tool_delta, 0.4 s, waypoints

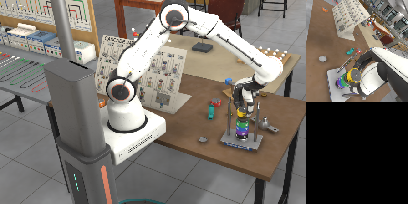R 335 910 1388, 2 100 2, -27 -1 96, 49, tips 21 31 176, 34 102 178, 9 101 178, -15 60 80, -31 60 72. Base. Camera 1083, -4 52 85, 100 7 0

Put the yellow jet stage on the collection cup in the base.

R505495515501502497485t501513498i499494499m500494498r500500500l501500500 B500500500
